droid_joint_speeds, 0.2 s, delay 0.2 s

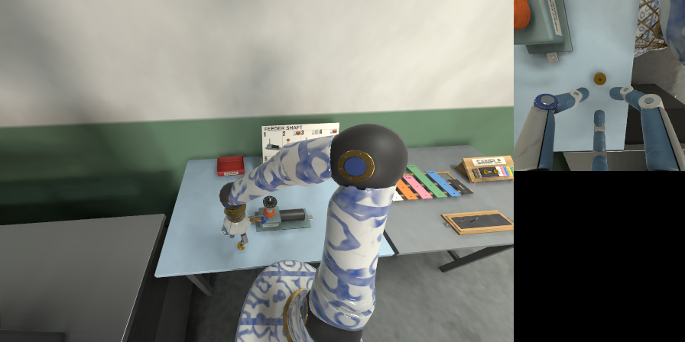R joints 10 22 59 131 -30 41 -82, 307 222 109, 1 0 -100, -88 47 0, 37, tips 0 -26 146, 23 13 146, -23 13 146. Torso joints 537. Base. Camera 21 152 744, 70 1 -71, 1 -100 0

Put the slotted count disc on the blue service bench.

[0.89, -0.67, 0.38, -0.34, 0.87, 0.54, -0.64, 0.74, 0.000, 0.000, 0.000, 0.000, 0.000, 0.000, 0.000, 0.000, 0.000, 0.000, 0.000, 0.000, 0.00]
